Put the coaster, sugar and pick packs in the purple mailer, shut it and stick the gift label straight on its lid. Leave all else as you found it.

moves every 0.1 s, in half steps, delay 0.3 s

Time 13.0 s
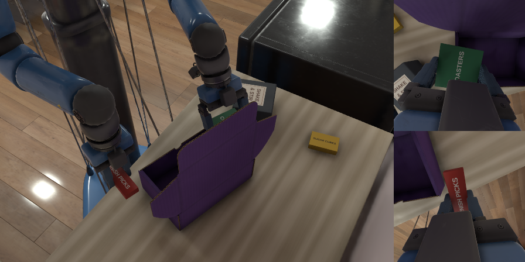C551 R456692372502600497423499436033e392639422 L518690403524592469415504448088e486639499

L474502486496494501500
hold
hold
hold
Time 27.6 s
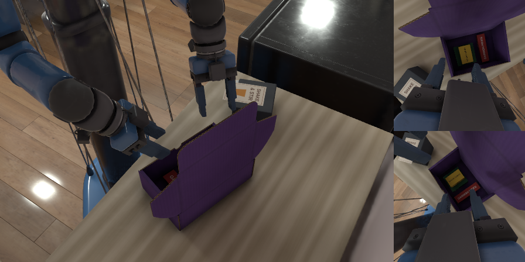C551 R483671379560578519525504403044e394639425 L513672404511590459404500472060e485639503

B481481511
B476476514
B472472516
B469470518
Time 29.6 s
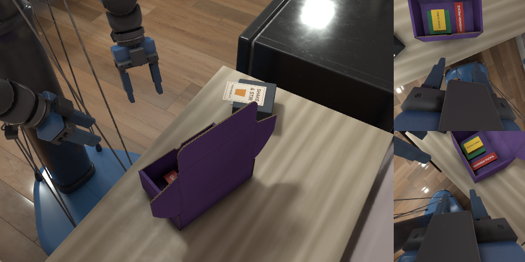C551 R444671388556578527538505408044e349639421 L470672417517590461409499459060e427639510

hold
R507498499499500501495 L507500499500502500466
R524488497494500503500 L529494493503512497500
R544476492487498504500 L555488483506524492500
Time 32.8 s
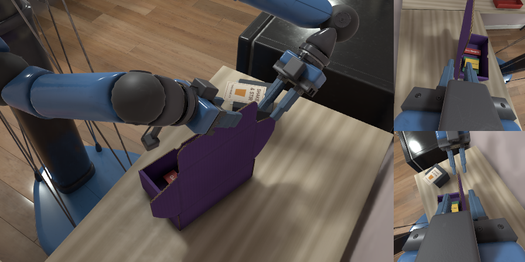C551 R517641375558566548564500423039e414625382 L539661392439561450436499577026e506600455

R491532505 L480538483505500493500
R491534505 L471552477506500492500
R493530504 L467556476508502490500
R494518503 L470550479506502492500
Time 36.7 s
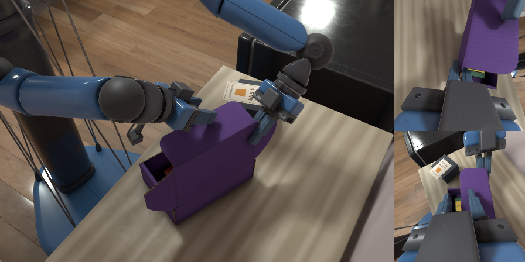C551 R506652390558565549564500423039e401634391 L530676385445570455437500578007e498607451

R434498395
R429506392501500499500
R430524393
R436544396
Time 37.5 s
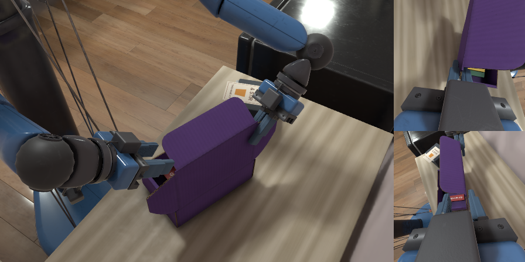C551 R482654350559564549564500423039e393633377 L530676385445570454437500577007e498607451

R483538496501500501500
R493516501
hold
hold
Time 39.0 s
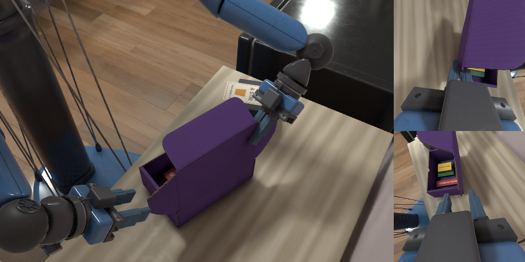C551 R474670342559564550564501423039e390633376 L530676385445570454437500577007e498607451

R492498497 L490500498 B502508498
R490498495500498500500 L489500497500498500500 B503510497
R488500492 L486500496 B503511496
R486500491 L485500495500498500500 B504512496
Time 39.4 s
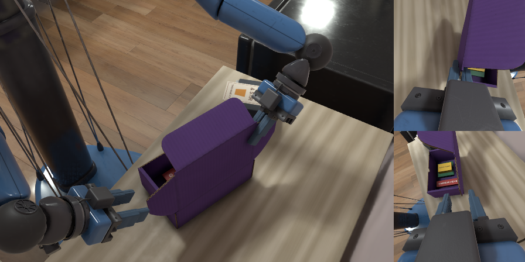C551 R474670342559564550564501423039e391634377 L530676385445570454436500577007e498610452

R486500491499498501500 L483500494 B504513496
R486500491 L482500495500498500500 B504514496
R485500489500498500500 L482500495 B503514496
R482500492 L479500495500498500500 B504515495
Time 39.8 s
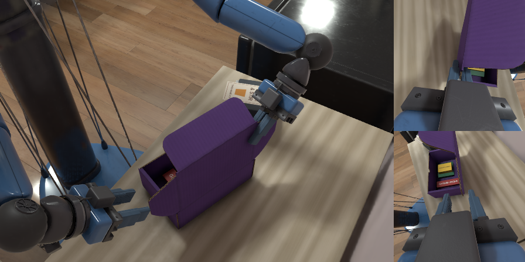C551 R474670342559564549564501423039e395633380 L530676385445570454436500577007e498615456

R482498492500498500500 L479500495500498500500 B504515495
R482498489500498500500 L479500495500498500500 B504515495
R484500488500498500500 L481500493 B504515495
R483500491500496500500 L479500492500498500500 B504515495
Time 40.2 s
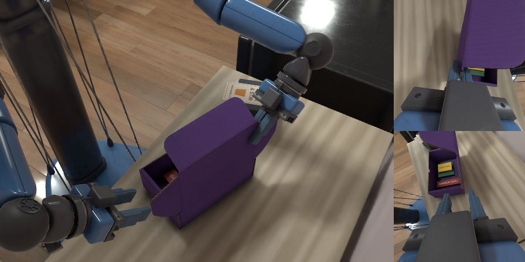C551 R474670343559564549564501423039e398633382 L530676386445570454436500577007e499619459

R483500491 L481500493 B504515496
R486500491 L482500495500498500500 B504514496
R488500492500498500500 L483500496 B504512496
R488498492 L485500495 B503511496
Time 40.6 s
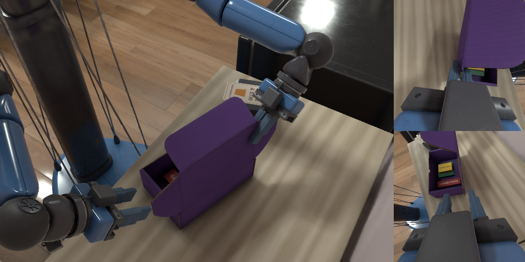C551 R474670343559564550564501423039e401633384 L530676386445570454436501577007e501622462

R486498491 L485500495 B503510497
R488500492 L486500496500498500500 B502509497
R492500494500498500500 L489500497 B502508497
R494498497 L492500497 B501506498
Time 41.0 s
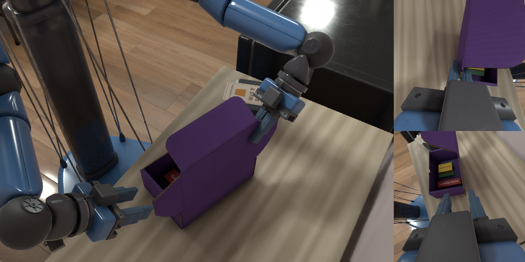C551 R475670343559564550564501423039e404632386 L531676386445570454436501577007e502624464

R496498498 B501504499
L497500500
R497500500
hold
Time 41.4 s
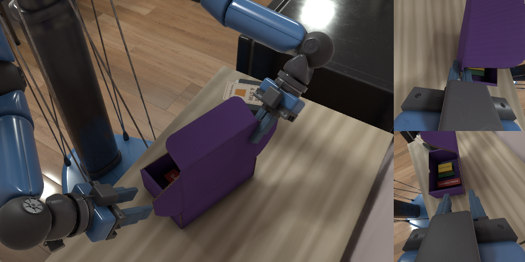C551 R475670343559564550564501423039e406632387 L531676386445570454436501577007e503625466

hold
hold
R503500500500500500484 L500500500500500500517
R512506495
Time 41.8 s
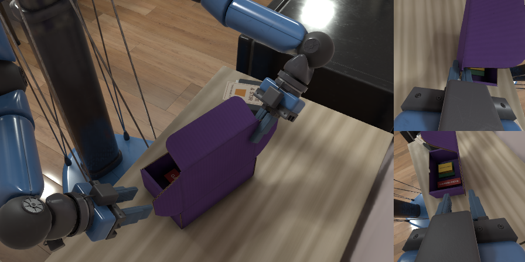C551 R475670343559564550564501423039e407632387 L531676387445570454436501577007e504625466

R523514493497500500500
R529524506
R532530520 L504500504
R531532526 L523508520497500503500
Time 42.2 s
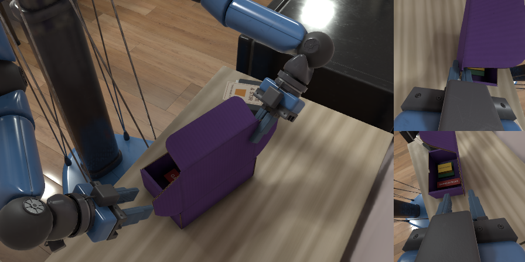C551 R477671343559564550564500423024e408631385 L531676387445570454436501577009e504625466

R528532525 L542518535494500508500
R522526521 L546520536494500508500
R516516515 L541516530495498507500
R508508506 L525508518
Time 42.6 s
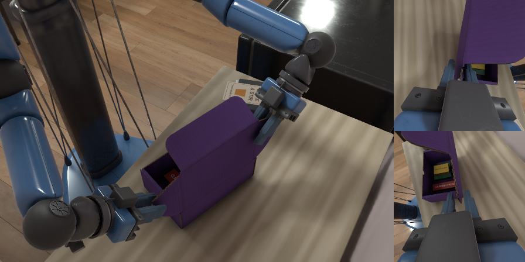C551 R484677347559564549564500423023e410631387 L534678389444568453436501577024e508624467

L507502507500500500500
L497500500
hold
hold
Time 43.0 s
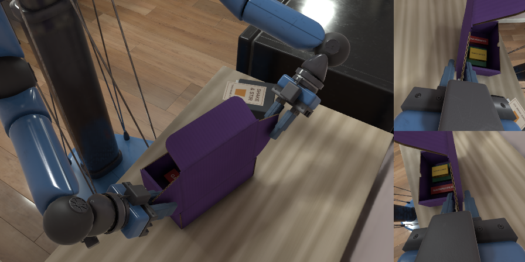C551 R487681349558565549564500423023e411632388 L542681395441564451436500577024e513621468

hold
R501500501 L501500501
L501502501
hold
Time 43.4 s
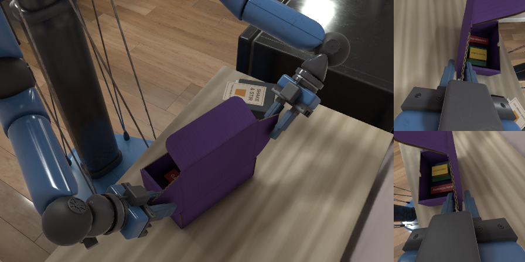C551 R486681349559565549564500423023e411632388 L541681395441564451436500577024e513621467

hold
L500498500
hold
R500500500500500500482 L500498500500500500482
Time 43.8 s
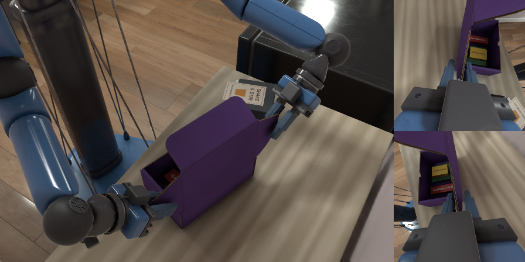C551 R487681349559565549564500423023e411632388 L541681395441564451436500577024e513620467

hold
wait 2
R499498501
hold
hold
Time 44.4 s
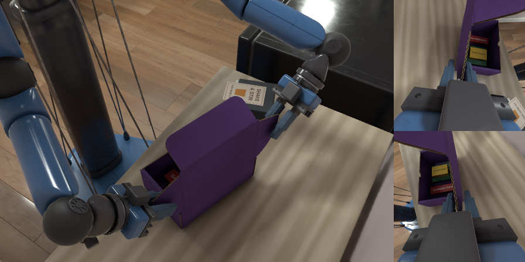C551 R487681349559565549564500423014e411632388 L542681395441564451436500577014e513620467

hold
R499500501501508499500 L499500501500494500500
R497500506501520499500 L496500504500482500500
R492498510501532499500 L490500507500466500500
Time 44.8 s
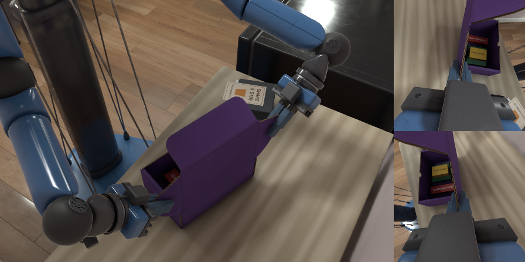C551 R487681349559565549564500423006e411632388 L541681395441564451436500577007e513620467

R491498514501546499500 L485500511499452499500
R492500518500554500500 L482500510500444500500
R493500519500558500500 L481500509500442500500
R498500518500560500500 L481500506500442500500
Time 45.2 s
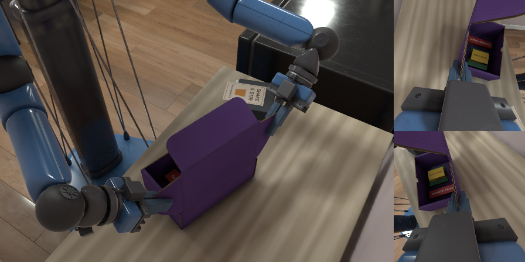C551 R486681351569564534544500410006e404637399 L540681396455564438420500559007e501631477

R500500518500560500500 L481500503500440500500
R502502517501558499500 L482500500500440500500
R503502519500558500500 L480500499500442500500
R505502517501556501500 L482500498500444500500
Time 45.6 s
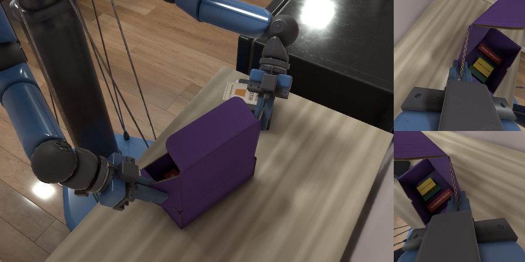C551 R484681355577564500500500400006e393642419 L536681398486565425402500518007e480640489

R506502516500552500500 L483500496500448500500
R508502515500550500500 L485500495500450500500
R509502513501548501500 L486502494500452500500
R511504512501548501500 L488502492500452500500
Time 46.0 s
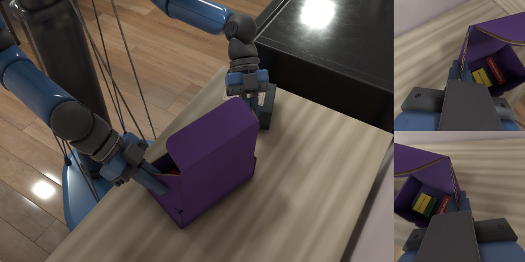C551 R485681358571564471463500407007e385642428 L533681398515565425402500480007e469642497

R512504511500548500500 L488502489500452500500
R512504511500550500500 L488502489500452500500
R511502506501542499500 L492500491500458500500
R508502503503530500500 L495500491500470500500
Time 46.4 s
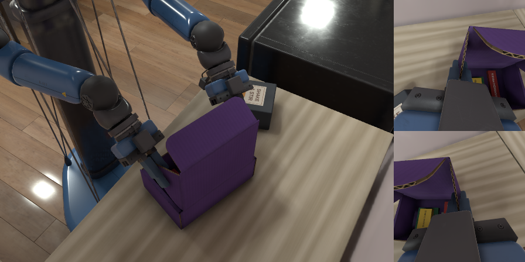C551 R487680361553564444428500431006e383642427 L529681396545564438419500441007e464642502

R504502502501516501500 L497500494500484500500
hold
hold
R500502500500500500540 L500500503500500500540
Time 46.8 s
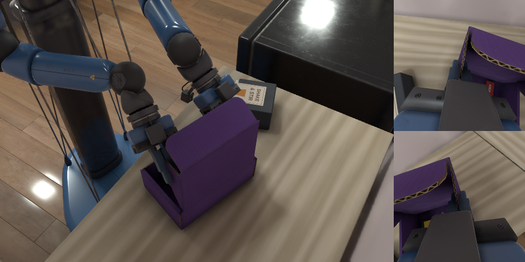C551 R489680362538564433413500450006e390642424 L528680395559564450435500424007e466642499

R500500500501500501540 L500500500500500500540
R500500500501500501540 L500500500501500501540
R500500500500500500540 L500500500501500501540
R500502500500500500540 L500498500500500500540
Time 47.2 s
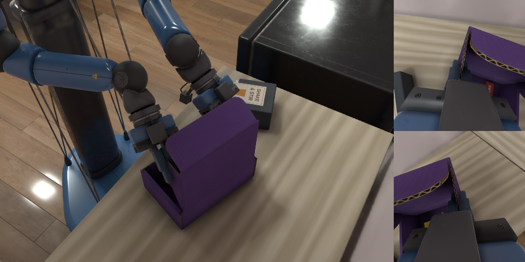C551 R489680362538563433413500450006e390642424 L528681395559564450435500424009e465642499

R500500500500500500540 L500498500499500499540
R500498500500500500540 L500498500500500500540
R500498500500500500540 L499500501500500500527
R500500500500500500540
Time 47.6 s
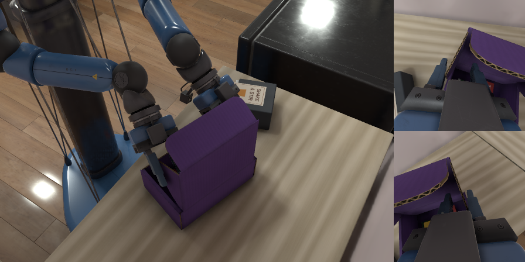C551 R489681362538564433413500450047e390642424 L528680395559564450435500424067e465642499

R500500500500500500540
R499500501500500500532
hold
hold
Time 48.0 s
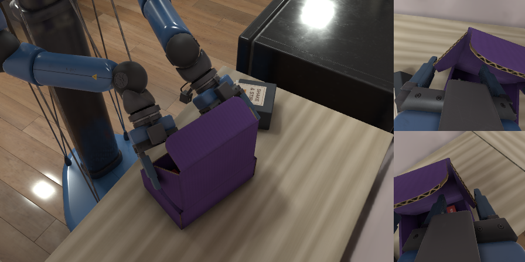C551 R489681362539564433413500450076e390642424 L528680395559564450435500424094e465642499

hold
hold
hold
hold
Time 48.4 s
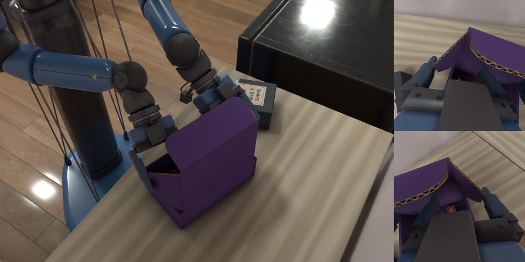C551 R489681362539564433413500450094e389642424 L528681395559564450435500424094e465642499

hold
R500498500
R494488511 L488488508
R484474528 L476474521
R465468518510500499500 L491468538501500510500
R445468490523502495500 L519468553500498521500
R435468467533502492500 L544466560501496531500
R431464454539502489500 L557462559501496540500
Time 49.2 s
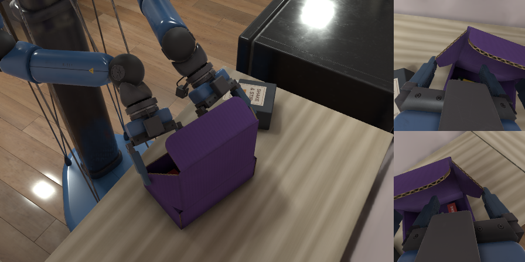C551 R485676366539566435413502450094e385642425 L525676399557566450435498424094e464642503

R456462448542506489500 L559458533499496541500
R496460447541508492500 L555458496501494540500
R535466449544508495500 L547466457504490543500
R565476452548510500500 L538476428506488548500
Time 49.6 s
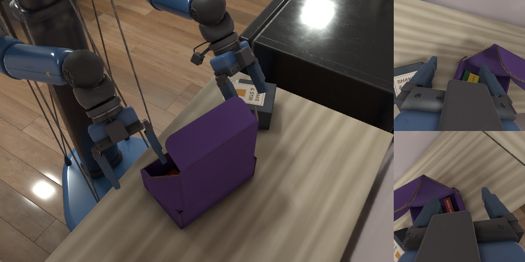C551 R471668357543578455413522456094e383642428 L536668411538579451440481422094e466642499

R578498473548512505500 L514496420509490549500
R579520501545510508500 L486520421511492544500
R567528526536504507500 L463530439510494534500
R548524541524502505500 L452528459507498523500
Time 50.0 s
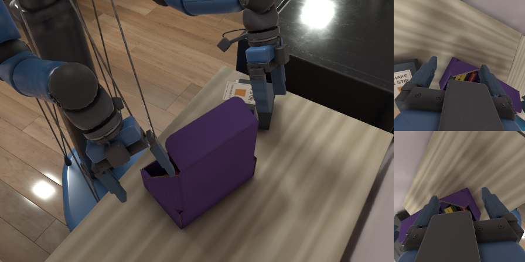C551 R483664348542589481411536473094e404640410 L543663397511590457456466417094e486637478

R532516547511500503500 L447518475504500513500
R525506548503500500500 L449506482
R518504538499500499500 L458502489499500499500
R509504527497500497500 L470504497497500497500
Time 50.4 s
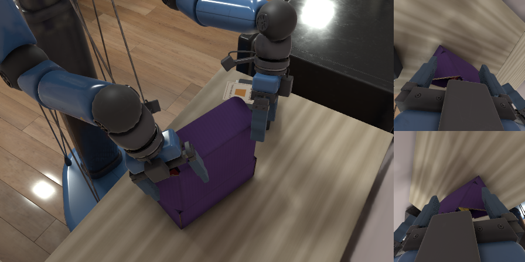C551 R495669355537593499408536483094e414636404 L534669386494593463465463414094e489633470

R499508520495498494500 L480508505493502495500
R491514519490498492500 L481514512492502494500
R483522526488498489500 L478522520488502489500
R477530531482496486500 L475530528484504485500
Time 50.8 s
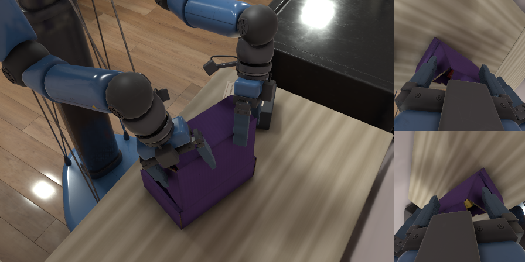C551 R497670361539592497409538481094e412638408 L527670386496592461464462415094e485635472

R474532534480496483500 L470532532481504482500
R473530535480496483500 L470530532480504481500
R473532533478496485500 L472530531480504481500
R477534531477496483500 L475532528480504481500
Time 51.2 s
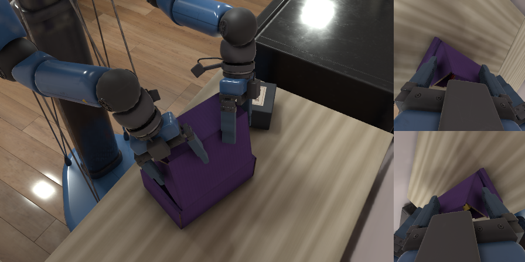C551 R494675366546588488413542475094e403640415 L523675391503588453458458419094e478639481

R482532525478496485500 L479532522481504482500
R485528519481496488500 L484528518484504485500
R491520514488498492500 L491520511489502491500
R497510506
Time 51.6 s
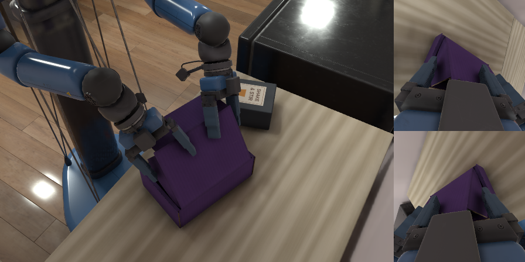C551 R488683374558577474420547463094e383642427 L516683398515577438448453428094e465642501

hold
hold
L517478501501500501500
L531454507503500503500
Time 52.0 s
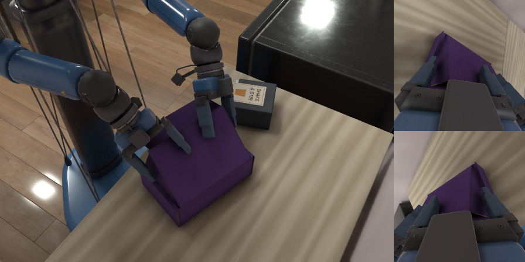C551 R487685376561573470422548460094e379641429 L515685399518574435446452431094e462642505

L525436518504498510500
L507428529508496517500
L481448544509496519500
L453476559509498519500
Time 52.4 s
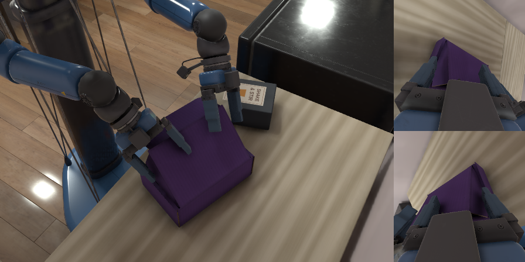C551 R487686376561574470422548460094e379641429 L520677401515575436448451430094e463642503

L428496576509498522500
L415506582509496522500
L417512570509496519500
L427516545508498515500
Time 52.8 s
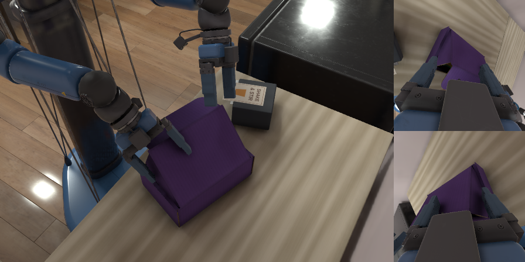C551 R487686376561574470422548460094e379641429 L511669414505581442457449426094e459641508

L436524498505500512500
L443532458502500509500
L456544443503500506500
R502500496500496500500 L469552447
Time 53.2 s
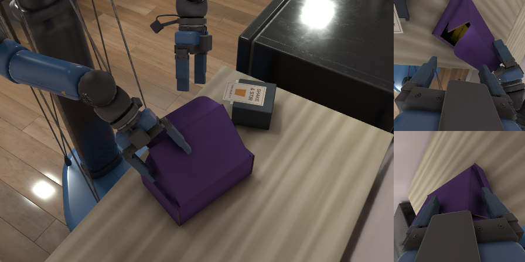C551 R487685376561574470422548460094e380641429 L496672424498584446464449422094e452639518

R501498486501486499500 L485550465501500501500
R501496472503474497500 L495542483
R506502462504462496500 L499526493
R511512458506452495500
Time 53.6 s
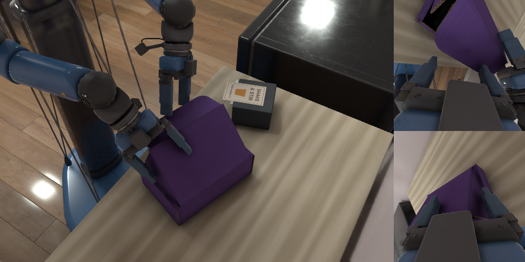C551 R487686375562574472423548458094e380641429 L487682413495585447466449421094e457640517

R515518457505446493500
R516522458503446492500
R519522464505446493500
R523520474503446494500
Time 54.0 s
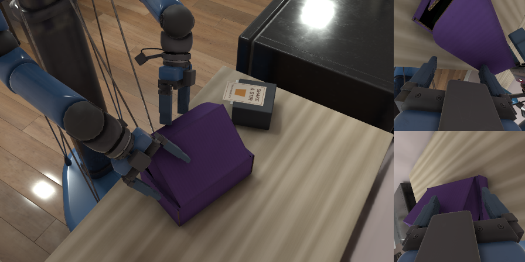C551 R489688366570571499445553436094e391642422 L486687412494585447466449421094e458640516

R524518481503448494500
R525516488503454494500
R538506515503470497500
R546500542500484500500
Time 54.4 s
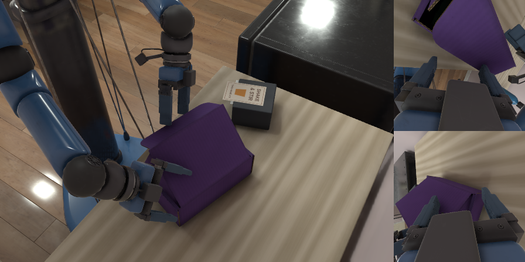C551 R493693359568567530478558422094e405638403 L487687411494585447466449421094e458640516

R539500551
R526500547500500500500
R511500527
R501500510
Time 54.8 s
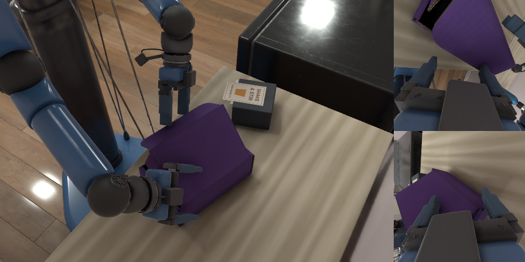C551 R501694364563566541491559420094e412635397 L487687411494585447466449421094e458640516

hold
hold
hold
R499502501
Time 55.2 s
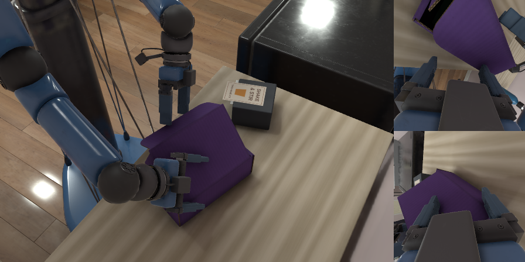C551 R504693369564565541491559420094e412636401 L487687412494585447466449421094e458640516

hold
R499502501500498500500 L503508497500498500500
R500502503500496500500 L509518492500496500500
R498502504496496498500 L512528486
R498504504490498495500 L515534484
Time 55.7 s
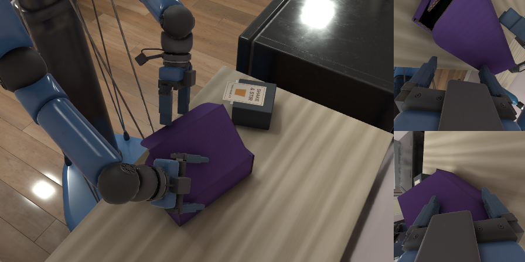C551 R504693369564565541491560420094e412636400 L487687411494585447466449421094e458640516

R496506504485500489500 L512534486
R494506505480500483500 L509534492
R494506508474500480500 L503534497
R494508508471500477500 L499532501
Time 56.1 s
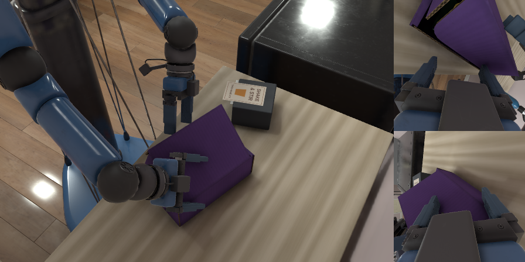C551 R504694370565565540494556418094e412636401 L489693409495585447467449421094e459641513

R493510507470498476500 L496530504
R493512507470498479500 L494526508
R494514508473498482500 L489508524
R494514508474498483500 L488492540497500497500
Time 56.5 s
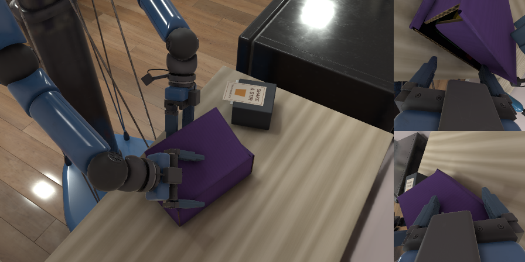C551 R503694371577558526502538408094e403640410 L489702409495585448467449421093e460641512

R494514505474500483500 L496490544501506486500
R496510504477500483500 L507494540506514473500
R497508506478500485500 L519496536508520461500
R499508501479500486500 L527496535511526452500
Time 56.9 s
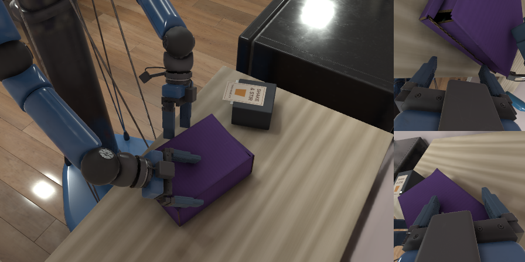C551 R502696372585550516506520402094e398641416 L487703416498585448463451421094e457640519

R500508500482500486500 L528496537515528448500
R499508501485500489500 L528496537518528449500
R499506501489500494500 L529494535519526450500
R499502499492500497500 L528494537521526451500
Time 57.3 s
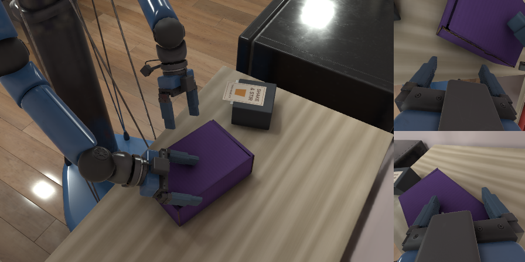C551 R502697372590543510508507401094e396641418 L491702423515587452439470427094e456638525

R499486499494500500500 L528494537524526454500
R497470500494498505500 L529492538526526455500
R494468500488492519500 L529492538528524453500
R484478501481486533500 L529492538531524453500
